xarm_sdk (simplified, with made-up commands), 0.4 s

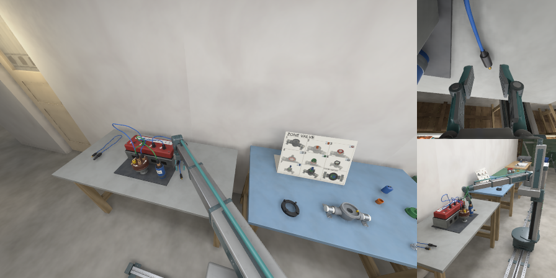R 648 566 71, -32 -12 -94, 34 -94 0, 40. Base. Camera 38 191 901, 76 19 -63, 25 -97 0
arm.set_servo_cartesian([647.7, 566.0, 71.2, 179.7, 19.7, 19.6])
arm.set_gripper_position(355)
base.move(0.0, 0.0, 0.0)

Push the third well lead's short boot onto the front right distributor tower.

arm.set_servo_cartesian([629.0, 560.7, 19.1, 179.7, 19.7, 21.6])
arm.set_gripper_position(1)
base.move(0.0, 0.1, 0.0)
